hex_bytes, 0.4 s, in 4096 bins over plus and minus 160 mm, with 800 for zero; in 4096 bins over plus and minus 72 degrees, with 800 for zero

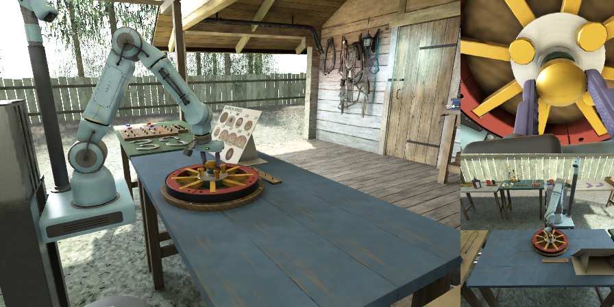R -102 304 1037, 7 98 20, 94 0 -33, 45. Base. Camera 413, -1 25 97, 100 3 0

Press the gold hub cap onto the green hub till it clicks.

80580B81F80080080080D800800800
